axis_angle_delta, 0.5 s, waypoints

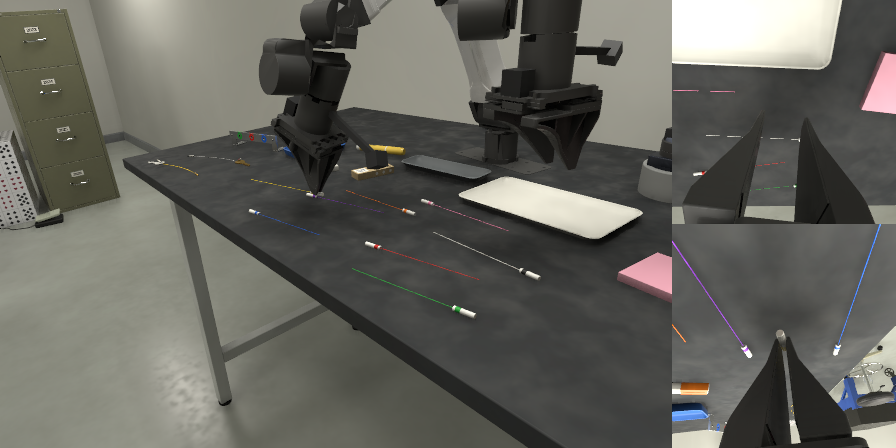R 478 -285 894, 20 -39 -90, 91 41 2, 5. L 270 -9 962, 1 0 -100, 4 100 0, 31. Camera 767 356 1142, -40 -82 -41, -88 47 -8

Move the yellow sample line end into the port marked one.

right position: -1.4 0.6 0.5; rotation: -0.01 0.09 1.00 20.9; gripper: 0.4
left position: 2.0 -0.9 -0.3; rotation: -0.12 -0.51 -0.85 12.1
